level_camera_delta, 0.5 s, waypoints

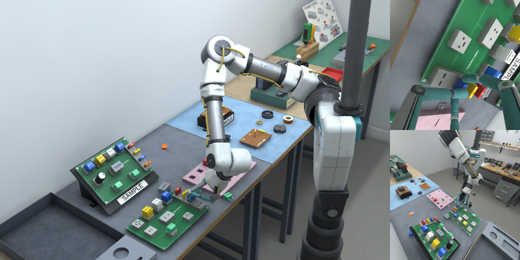R -19 1071 1288, -47 81 34, -65 -58 50, 29, tips 0 20 186, 19 10 200, -19 10 200. Base. Camera 1118, -1 52 86, 100 2 0

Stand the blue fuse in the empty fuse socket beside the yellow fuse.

R500510500500500500488t500490506i491498497m508497498 B500500500
